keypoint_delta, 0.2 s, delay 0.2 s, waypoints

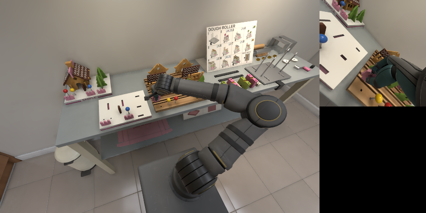R -22 516 462, 1 100 0, -31 0 95, 3, tips 12 31 104, 18 46 106, 3 47 105. Base. Head -18 52. Camera 1472, 0 79 62, 100 0 0

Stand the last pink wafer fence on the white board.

R425520444499500506501500498t502512496i499492497m500497499 B501501500 E501499
